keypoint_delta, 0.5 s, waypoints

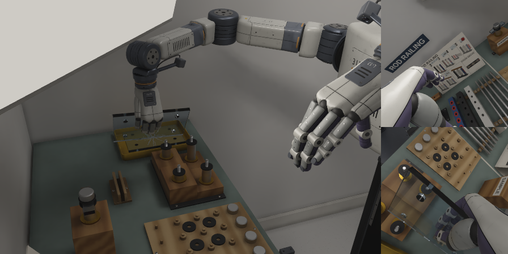R -114 565 992, -17 85 49, 27 52 -81, 5, tips 16 38 125, 22 58 126, 4 57 125, -12 56 121, -27 55 109. L 208 305 470, 0 100 0, 96 0 30, 96, tips 15 12 123, 21 -106 124, 4 -106 125, -13 -107 122, -28 -104 102. Base. Camera 1596, 0 50 87, 100 0 0

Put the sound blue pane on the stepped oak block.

R595530517396448484403453508t500521491i498484493m501495497r500498499l500499500 L501499500500501500500500500 B500500500
